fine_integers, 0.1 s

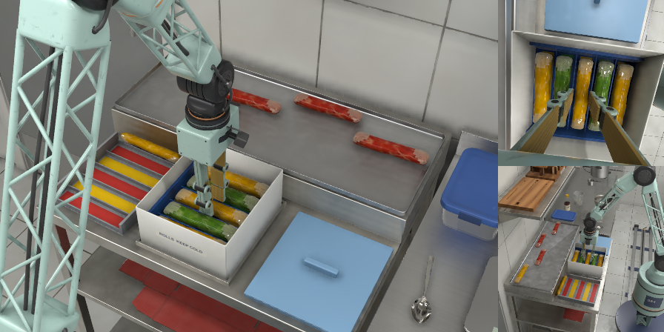R 31 -546 88, 0 0 -100, 0 100 0, 40. Base. Camera -560 349 1209, 35 -63 -69, -88 -48 0
3058,-54568,8801,77,31402,-16,4019,0,0,0

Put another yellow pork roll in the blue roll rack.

3057,-54568,10101,79,31401,-17,4019,-14,0,0
